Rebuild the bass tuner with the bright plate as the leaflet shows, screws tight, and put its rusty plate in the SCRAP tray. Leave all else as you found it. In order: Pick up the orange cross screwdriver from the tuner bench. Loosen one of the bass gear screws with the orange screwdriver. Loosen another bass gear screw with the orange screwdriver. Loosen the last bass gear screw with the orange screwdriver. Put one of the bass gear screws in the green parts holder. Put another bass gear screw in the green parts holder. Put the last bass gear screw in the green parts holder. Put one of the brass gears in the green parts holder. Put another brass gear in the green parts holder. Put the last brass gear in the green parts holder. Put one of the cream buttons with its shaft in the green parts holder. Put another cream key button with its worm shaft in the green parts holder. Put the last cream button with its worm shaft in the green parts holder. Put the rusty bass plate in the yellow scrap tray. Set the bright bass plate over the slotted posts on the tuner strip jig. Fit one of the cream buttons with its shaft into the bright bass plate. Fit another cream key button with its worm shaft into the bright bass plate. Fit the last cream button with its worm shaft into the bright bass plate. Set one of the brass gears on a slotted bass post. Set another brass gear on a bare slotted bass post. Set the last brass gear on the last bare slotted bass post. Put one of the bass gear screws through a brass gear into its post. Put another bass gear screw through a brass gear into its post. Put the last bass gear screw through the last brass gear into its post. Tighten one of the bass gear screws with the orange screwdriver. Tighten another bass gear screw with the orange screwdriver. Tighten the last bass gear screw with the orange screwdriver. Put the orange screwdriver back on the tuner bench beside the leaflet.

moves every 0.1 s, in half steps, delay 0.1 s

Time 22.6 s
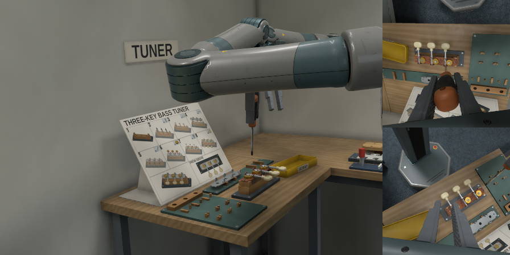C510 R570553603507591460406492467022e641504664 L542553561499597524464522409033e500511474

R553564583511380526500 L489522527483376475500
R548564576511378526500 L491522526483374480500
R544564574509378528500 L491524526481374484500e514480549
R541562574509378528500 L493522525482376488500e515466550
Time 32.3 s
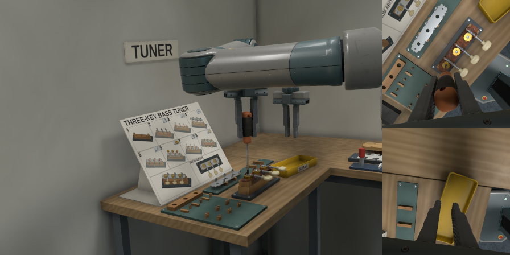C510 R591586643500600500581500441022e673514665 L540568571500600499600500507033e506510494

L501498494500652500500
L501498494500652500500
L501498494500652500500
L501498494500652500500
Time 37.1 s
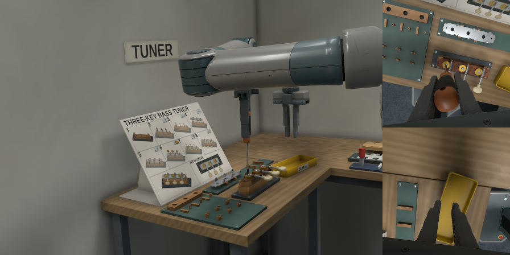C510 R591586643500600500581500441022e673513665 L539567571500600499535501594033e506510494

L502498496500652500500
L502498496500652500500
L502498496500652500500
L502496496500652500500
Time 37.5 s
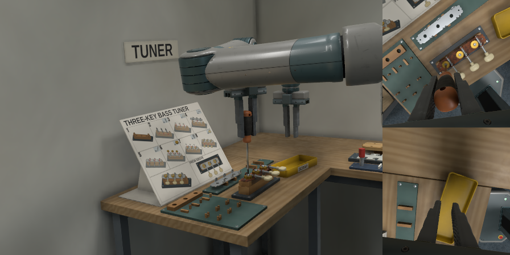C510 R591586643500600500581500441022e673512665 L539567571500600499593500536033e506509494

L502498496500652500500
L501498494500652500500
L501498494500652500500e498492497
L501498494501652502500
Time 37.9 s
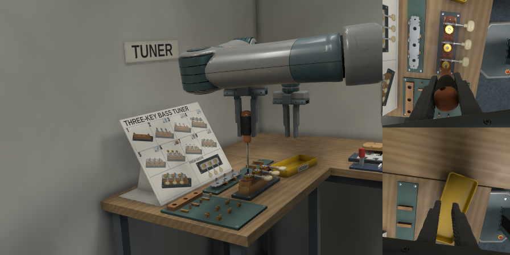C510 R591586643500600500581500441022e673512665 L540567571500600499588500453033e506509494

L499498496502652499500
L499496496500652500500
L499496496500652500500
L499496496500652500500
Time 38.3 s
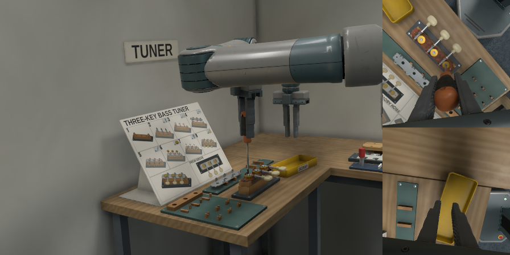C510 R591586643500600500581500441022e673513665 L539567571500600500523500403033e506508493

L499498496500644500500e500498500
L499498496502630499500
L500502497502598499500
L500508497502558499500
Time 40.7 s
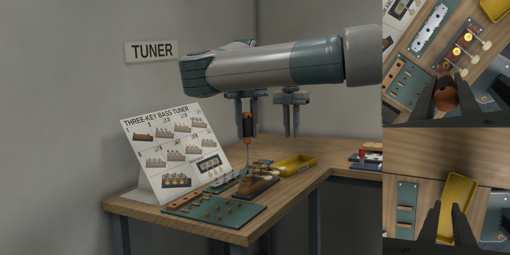C510 R591586643500600500581500441022e673512665 L539569571500600500596500529033e506511494

L500500497500346500500
L499500496500344500500
L499500496500344500500
L499500496500344500500e500510497
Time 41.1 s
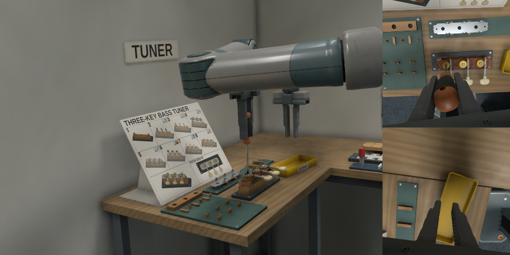C510 R591586643500600500581500441022e673513665 L539568571500600500541500591033e506512494

L501500494500346500500
L501500494500350500500
L501498494500376500500
L502490496500420500500
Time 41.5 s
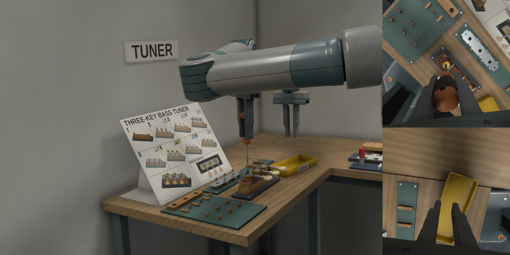C510 R591586643500600500581500441022e673512665 L539568571500600500457500590033e506514493

L500488497500488500500e497470500
L502488499500558500500e497452502
L502490499500610500500e498458501
L503494498500638500500e501478504
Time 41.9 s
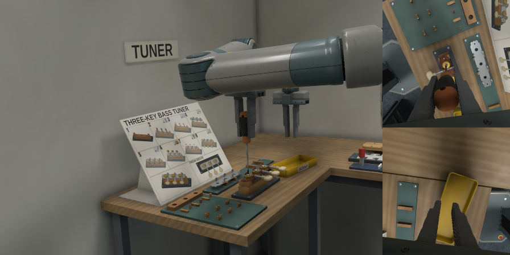C510 R591586643500600500581500441022e673512665 L539567571500600500438500579033e506511493

L503496498500648500500
L502500496500652500500
L502498496500652500500
L503496498500652500500
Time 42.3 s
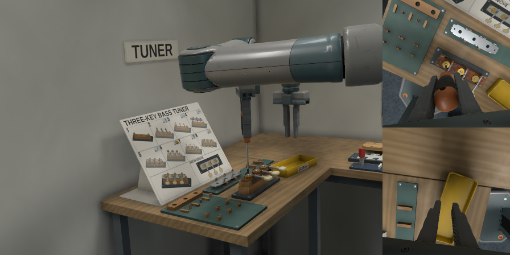C510 R591586643500600500581500441022e673512665 L539567571500600500512500599033e506508493

L503496498500652500500
L502498496500652500500e502492506
Re496500501 L502498496500652500500
L502498496500652500500
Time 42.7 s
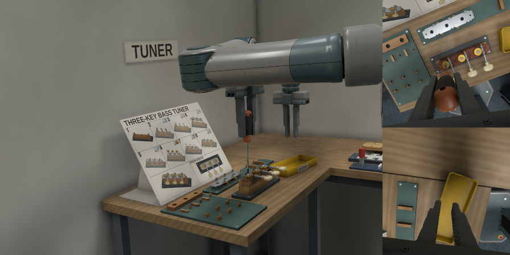C510 R591586643500600500581500441022e673513665 L539567571500600500583500556033e506508493

L502496496500652500500
L501498494500652500500
L501498494501652502500
L499498496501654502500
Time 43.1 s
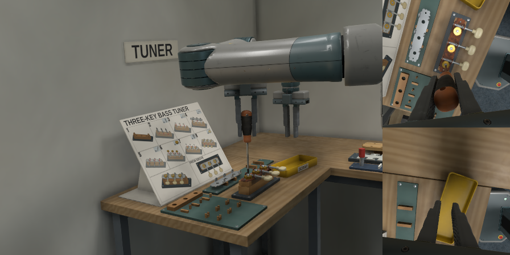C510 R591586643500600500581500441022e673512665 L540567571500600499597500475033e506507493

L500498497500654500500
L500498497500652500500
L500498497500652500500
L499498496500652500500e500498500
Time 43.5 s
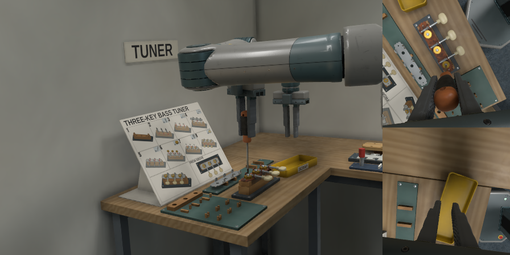C510 R591586643500600500581500441022e673512665 L539567571500600500545500411033e506507493

L499498496500652500500
L499496496500644500500
L499498496502632499500
L500502497502600499500
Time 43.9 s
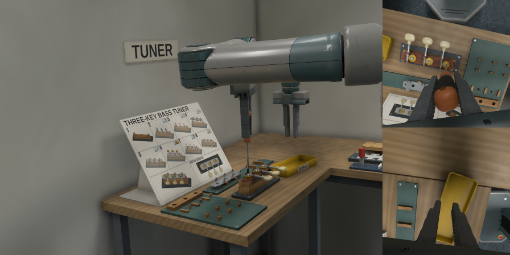C510 R591586643500600500581500441022e673512665 L539567570500600500463500407033e506507493

L500508497502562499500
L500510497
hold
hold
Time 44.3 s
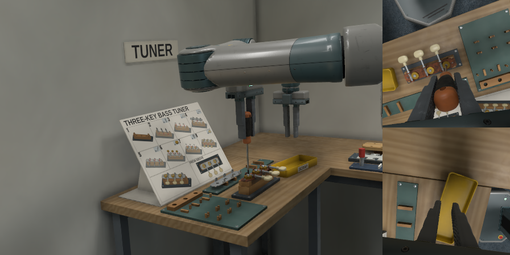C510 R591586643500600500581500441022e673512665 L539568570500600501427501432033e505508492

hold
L502500496500454500500e501498502
Re496502501 L503500498500408500500
L503500498500370500500e503498508
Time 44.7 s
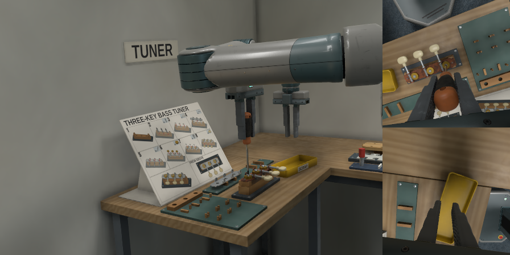C510 R591586643500600500581500441022e673512665 L539568570500600501429501430033e505508492

L503500498500358500500
L503500498500354500500
L502500499500352500500
L502500499500352500500
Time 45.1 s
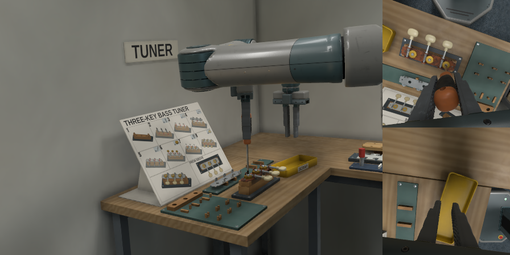C510 R591586643500600500581500441022e673512665 L539568571500600500495500400033e506508493

L502500499500352500500
L502500499500350500500
L502500499500348500500e501504502
Re497506500 L500500497500346500500
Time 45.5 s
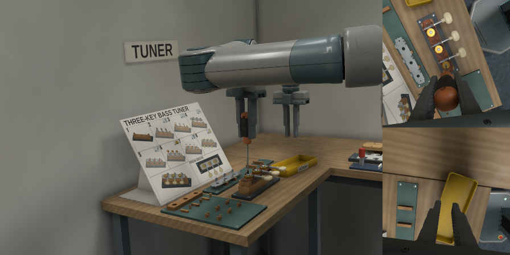C510 R591586643500600500581500441022e673512665 L539568571499600500570500429033e506509493

L500500497500344500500
L500500497500344500500
L500500497500344500500
L500500497500346500500e501508502
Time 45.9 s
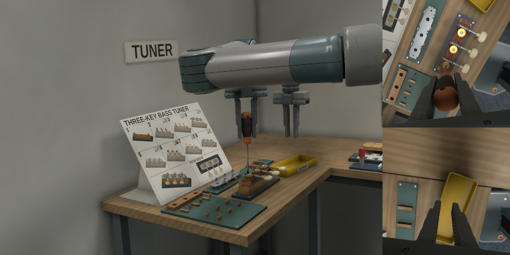C510 R591586643500600500581500441022e673513665 L539568571500600500600500507033e506509493

L500500497500346500500
L500500497500346500500
L500500497500348500500e501506502
L500500497500350500500
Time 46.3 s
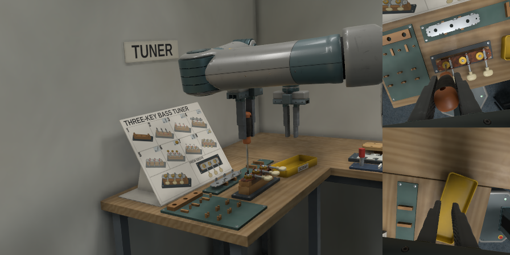C510 R591586643500600500581500441022e673513665 L539568571500600500559500580033e506510493

L499500496500348500500
L499500496500348500500
L499500496500348500500e500506500
L501498494500372500500
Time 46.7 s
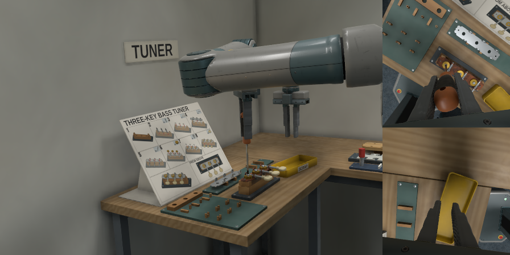C510 R591586643500600500581500441022e673513664 L539568571500600500479500598033e506511493

L502492496500416500500
L502488496500480500500
L502488499500552500500
L502490499500606500500
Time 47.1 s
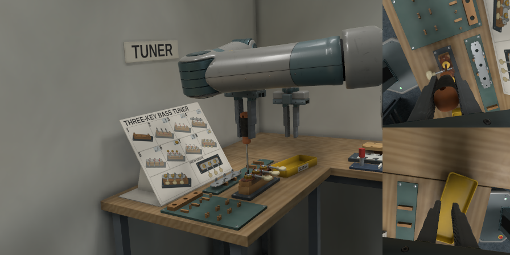C510 R591586643500600500581500441022e673513665 L539568571500600500431500573033e506511493

L502494499500638500500
L502496496500648500500
L502498496500650500500e502490506
Re493498500 L502498496500652500500
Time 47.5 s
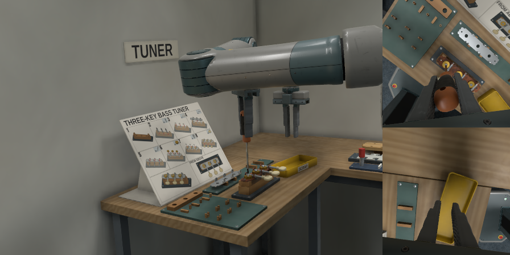C510 R591586643500600500581500441022e673513664 L539567571500600500489500599033e506511494

L503498498500652500500
L503496498500652500500
L503498498500652500500
L502498496500652500500
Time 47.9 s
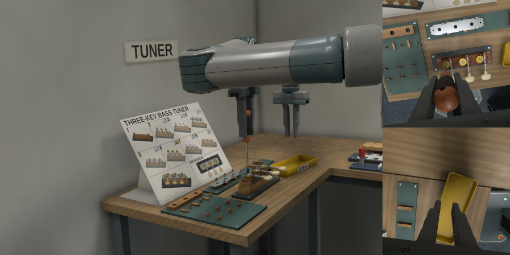C510 R591586643500600500581500441022e673513665 L539567571500600500567500574033e506509493

L502498496500652500500
L502498496500652500500
L502498496500652500500
L501498494500652500500
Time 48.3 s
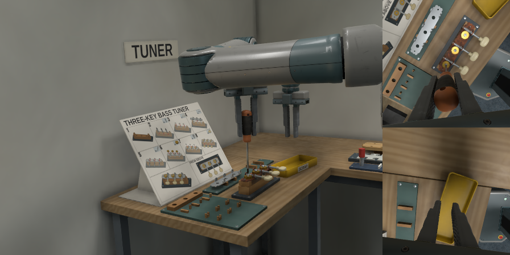C510 R591586643500600500581500441022e673513665 L540567571500600500600500498033e506509493

L501498494500652500500e499490498
L499498496501652502500
L499498496501652502500
L499496496500652500500
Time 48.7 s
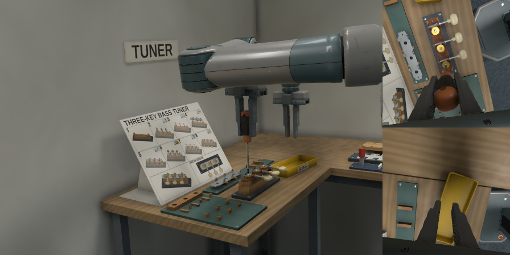C510 R591586643500600500581500441022e673513665 L540567571500600500565500424033e506508493

L499496496500652500500
L500496497500652500500
L500498497500646500500
L500498497500634500500
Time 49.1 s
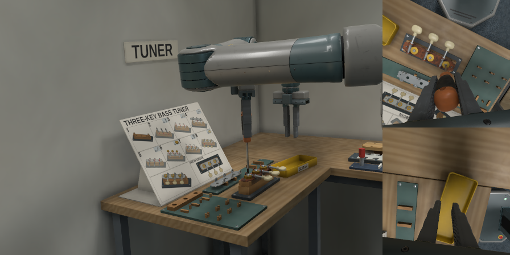C510 R591586643500600500581500441022e673513665 L539567570500600500485500401033e506508493

L500500497502606499500
L500506497502566499500
L500510497
hold
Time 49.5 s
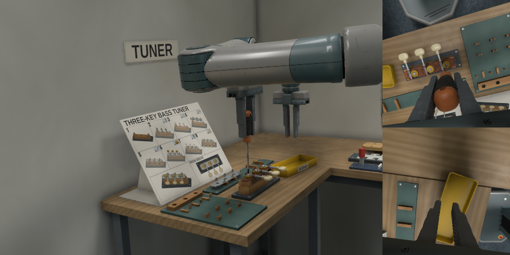C510 R591586643500600500581500441022e673513665 L539567571500600500429500430033e505508492

L500504497
hold
hold
L502500496500454500500e500500500
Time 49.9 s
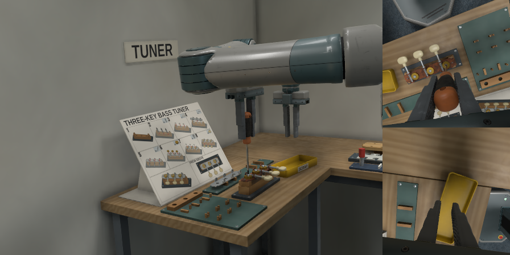C510 R591586643500600500581500441022e673513665 L539568570500600500426500433033e505509492

L503500498500408500500
L503500498500370500500
L503500498500358500500
L502500499500354500500e501504502
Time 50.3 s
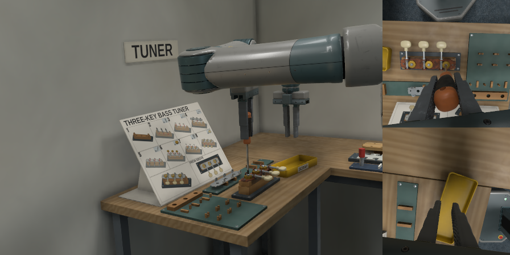C510 R591586643500600500581500441022e673513665 L539568571500600500465500406033e506509493

L502500499500352500500
L502500499500352500500
L500500497500352500500
L500500497500350500500e501508502
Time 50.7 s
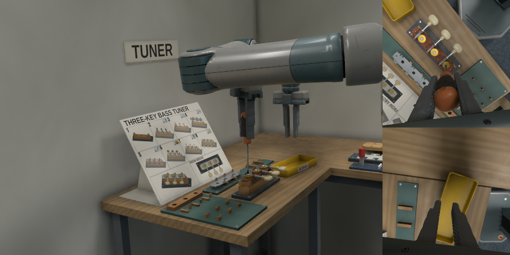C510 R591586643500600500581500441022e673512665 L539568571500600500545500411033e506509493

L500500497500348500500
L502500499500346500500
L502500499500346500500e503502508
L500500497500346500500
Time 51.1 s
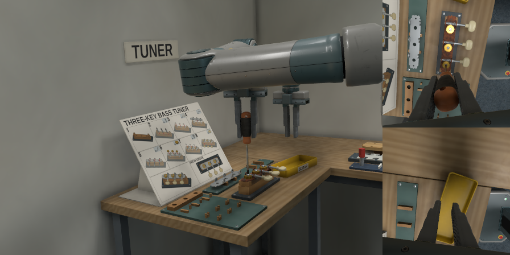C510 R591586643500600500581500441022e673512665 L539568571500600500597500475033e506510493

L500500497500346500500
L500500497500344500500
L500500497500344500500
L500500497500346500500
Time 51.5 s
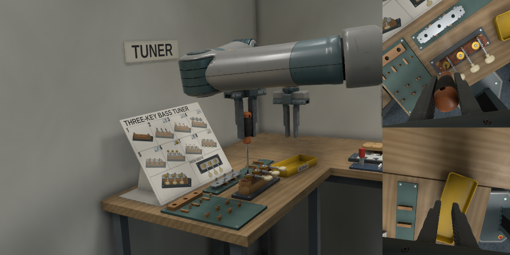C510 R591586643500600500581500441022e673513665 L539568571500600500582500557033e506511493

L500500497500348500500
L499500496500350500500e501506502
L501500494500348500500
L501500494500348500500
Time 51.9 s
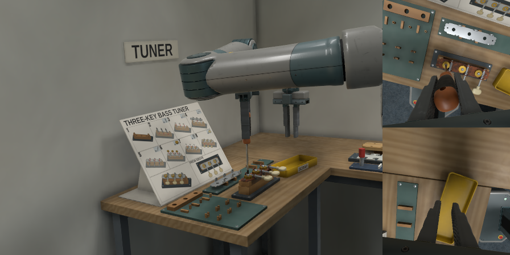C510 R591586643500600500581500441022e673513665 L539568571500600500511500599033e506513494

L501500494500350500500
L502498496500372500500
L502492496500416500500
L502488496500480500500e498472501
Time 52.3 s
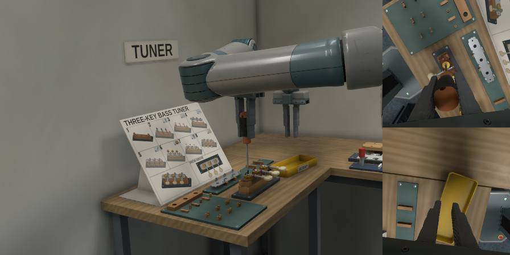C510 R591586643500600500581500441022e673513665 L539568571500600500437500578033e506514493

L502488499500552500500e496456498
L500490497500606500500e497458500
L502494499499636498500
L502496496499648498500
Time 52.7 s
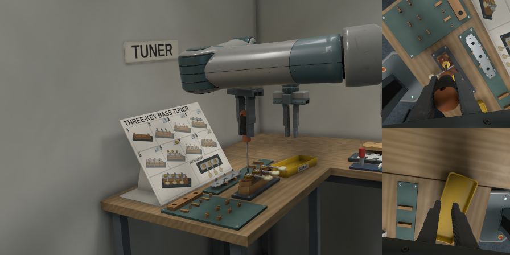C510 R591586643500600500581500441022e673513665 L539567571500600500460500591033e506509493

L500496497500650500500
L500498497500652500500
L503498498500652500500
L503498498500652500500e502492506
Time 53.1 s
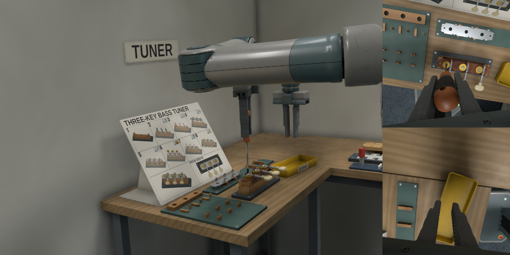C510 R591586643500600500581500441022e673513665 L539567571500600499541501591033e506508493

Re496500501 L503498498500652500500
L502498496500652500500
L502496496500652500500
L501498494500652500500
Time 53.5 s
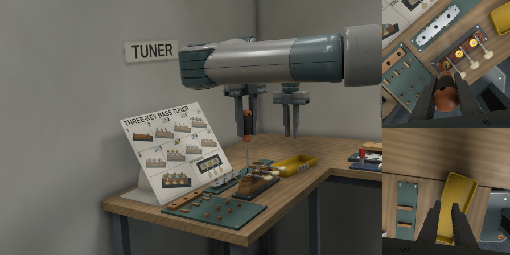C510 R591586643500600500581500441022e673513665 L539567571500600499596500530033e506506494

L502498496500652500500
L500498497500652500500
L502498496500652500500
L502498496500652500500
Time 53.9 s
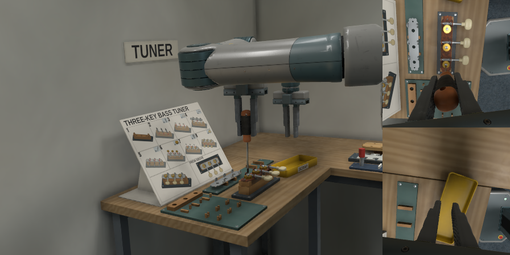C510 R591586643500600500581500441022e673512665 L539567571500600500585500448033e506507493

L501498494500654500500
L499498496502654499500e499494498
L499498496502652499500
L498496497502652499500
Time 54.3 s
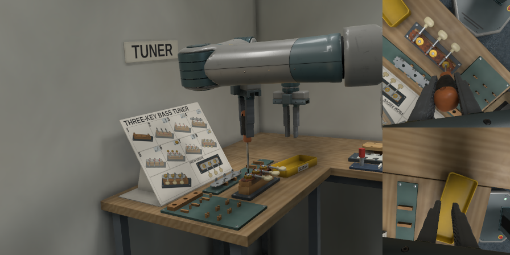C510 R591586643500600500581500441022e673513665 L540567571500600500516500401033e506507493

L500496497500646500500
L500496497500632500500
L500502497500604500500
L500508497502564499500
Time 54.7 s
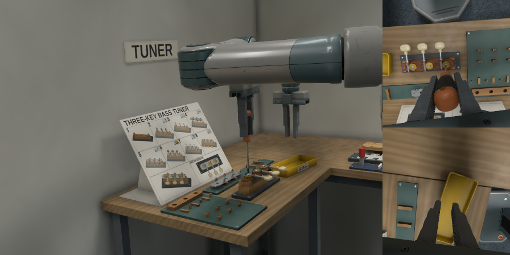C510 R591586643500600500581500441022e673513665 L539567571500600500441500419033e506507493

L500512497
hold
L502504496500504500500
hold
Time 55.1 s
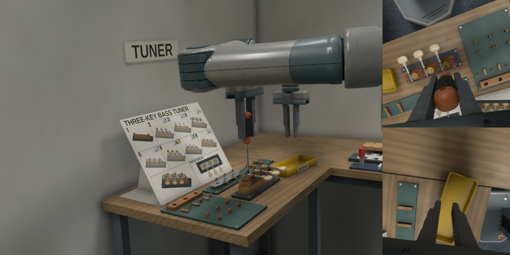C510 R591586643500600500581500441022e673513665 L539568571500600500426501432033e505508492

hold
hold
L500500497500454500500
L502500496500406500500
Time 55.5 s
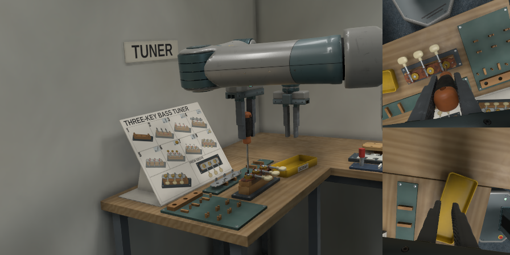C510 R591586643500600500581500441022e673513665 L539568571500600500426500433033e505508492

L503500498500368500500
L503500498500356500500
L503500498500352500500
L502500499500352500500e501504502
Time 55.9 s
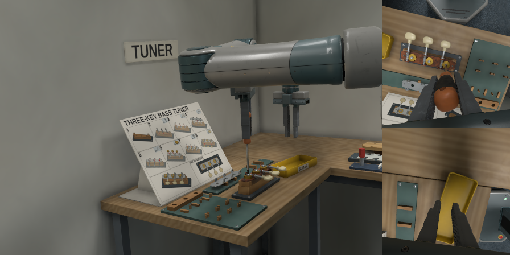C510 R591586643500600500581500441022e673513665 L539568571500600500485500401033e506509493

L502500499500350500500
L500500497500350500500
L500500497500350500500e501502504
L500500497500348500500
